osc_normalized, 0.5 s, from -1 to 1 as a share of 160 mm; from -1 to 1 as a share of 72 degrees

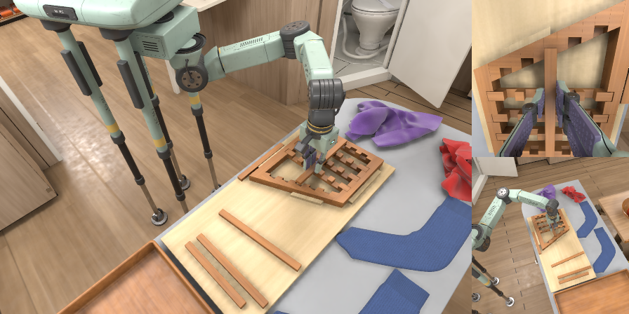R 705 -176 64, 1 1 -100, -92 39 0, 17. Camera 783 -760 735, -33 59 -74, 91 41 -9

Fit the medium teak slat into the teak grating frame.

[0.000, 0.000, -0.042, 0.000, 0.000, 0.000, 1.00]
